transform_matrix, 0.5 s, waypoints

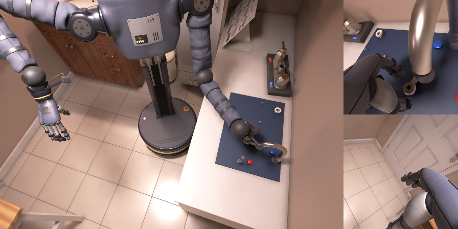R 351 -410 323, 0 0 -100, 100 0 0, 96, tips 15 -12 123, 21 106 124, 4 106 125, -13 107 122, -28 104 102. L 506 383 59, 8 -3 -100, 38 -92 6, 44, tips 15 -17 125, 24 -76 126, 6 -76 125, -10 -40 66, -22 -39 60. Base. Camera 800 0 1011, -49 3 -87, 21 97 -8
right matrix: 0.000 1.000 0.000 0.351 1.000 0.000 0.001 -0.410 0.001 0.000 -1.000 0.323; gripper: 0.096; thumb: 0.015 -0.012 0.123; index: 0.021 0.106 0.124; middle: 0.004 0.106 0.125; ring: -0.013 0.107 0.122; little: -0.028 0.104 0.102
left matrix: 0.919 0.385 0.082 0.506 0.389 -0.921 -0.035 0.383 0.062 0.064 -0.996 0.059; gripper: 0.044; thumb: 0.015 -0.017 0.125; index: 0.024 -0.076 0.126; middle: 0.006 -0.076 0.125; ring: -0.010 -0.040 0.066; little: -0.022 -0.039 0.060
base: 0.000 0.000 0.000

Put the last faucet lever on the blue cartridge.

right matrix: 0.000 1.000 0.000 0.351 1.000 0.000 0.000 -0.409 0.000 0.000 -1.000 0.323
left matrix: 0.909 0.409 0.083 0.506 0.413 -0.910 -0.033 0.383 0.062 0.064 -0.996 0.030; middle: 0.006 -0.075 0.125; little: -0.021 -0.039 0.060
